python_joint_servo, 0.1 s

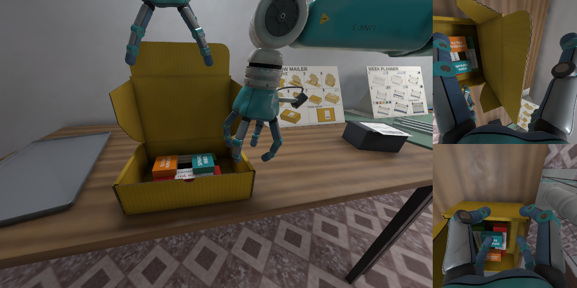R joints 70 45 -66 109 -102 87 120, 431 -132 882, 5 8 -100, -71 70 2, 66, tips 0 -40 124, 40 0 123, 0 40 123, -40 0 123. L joints 97 24 -61 82 -112 96 118, 543 4 1068, 46 0 -89, 64 70 33, 126, tips 0 95 108, 95 0 108, 0 -93 110, -92 0 112. Torso joints 414. Base. Head -11 27. Camera 167 -17 1036, 88 -16 -45, -18 -98 0
right.servo_j([1.229, 0.790, -1.144, 1.899, -1.772, 1.515, 2.099])
right.gripper.move(0.066)
right.move_thumb(0.000, -0.040, 0.124)
right.move_index(0.040, 0.000, 0.123)
right.move_middle(0.000, 0.040, 0.123)
right.move_ring(-0.040, 0.000, 0.123)
left.servo_j([1.685, 0.422, -1.072, 1.431, -1.962, 1.673, 2.061])
left.gripper.move(0.126)
left.move_thumb(0.000, 0.095, 0.108)
left.move_index(0.095, 0.000, 0.108)
left.move_middle(0.000, -0.093, 0.110)
left.move_ring(-0.092, 0.000, 0.112)
torso.move(0.414)
base.move(0.000, 0.000, 0.000)
head.move(-0.185, 0.469)

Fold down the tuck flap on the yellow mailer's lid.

right.servo_j([1.226, 0.792, -1.145, 1.901, -1.775, 1.513, 2.099])
right.gripper.move(0.062)
right.move_thumb(0.000, -0.036, 0.123)
right.move_index(0.037, 0.000, 0.123)
right.move_middle(0.000, 0.036, 0.123)
right.move_ring(-0.037, 0.000, 0.123)
left.servo_j([1.686, 0.419, -1.073, 1.425, -1.963, 1.670, 2.059])
left.move_index(0.095, 0.000, 0.109)
left.move_middle(0.000, -0.095, 0.108)
left.move_ring(-0.096, 0.000, 0.108)
